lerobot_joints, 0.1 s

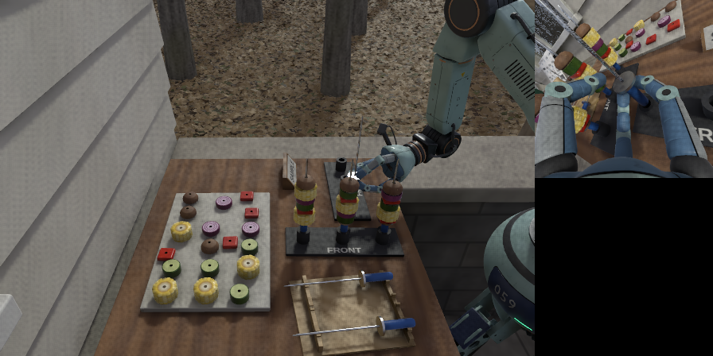R joints 84 45 131 92 88 -19, 225 -336 94, 98 6 -21, -16 -39 -90, 25, tips 0 -36 147, 20 10 151, -4 1 144. Torso joints 211. Base. Camera 724 314 656, -31 -76 -57, -92 38 -1
{"j1.pos": 84.3, "j2.pos": 44.9, "j3.pos": 131.0, "j4.pos": 91.9, "j5.pos": 88.2, "j6.pos": -18.9, "grip.pos": 18, "thumb_x.pos": 0.0, "thumb_y.pos": -35.8, "thumb_z.pos": 146.5, "index_x.pos": 19.8, "index_y.pos": 10.2, "index_z.pos": 150.7, "middle_x.pos": -3.6, "middle_y.pos": 1.2, "middle_z.pos": 143.6, "t1.pos": 210.6, "forward.pos": 0.0, "left.pos": 0.0, "turn_left.pos": 0.0}

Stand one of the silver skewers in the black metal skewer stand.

{"j1.pos": 83.8, "j2.pos": 47.5, "j3.pos": 130.2, "j4.pos": 92.6, "j5.pos": 88.4, "j6.pos": -21.4, "grip.pos": 7, "thumb_x.pos": 0.0, "thumb_y.pos": -35.9, "thumb_z.pos": 146.5, "index_x.pos": 1.5, "index_y.pos": 2.8, "index_z.pos": 142.9, "middle_x.pos": 9.8, "middle_y.pos": 4.9, "middle_z.pos": 137.7, "t1.pos": 210.6, "forward.pos": -0.1, "left.pos": -0.1, "turn_left.pos": 0.0}
